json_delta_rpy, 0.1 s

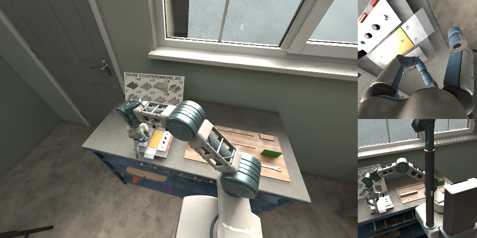R 379 489 75, 6 1 -100, -17 99 0, 0, tips 0 -6 157, 99 0 155, 0 8 158, -98 0 156. Base. Camera 17 182 728, 65 16 -74, 24 -97 0

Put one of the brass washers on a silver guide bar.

{"arm": {"position": {"x": 0.2, "y": -0.8, "z": -1.2}}}
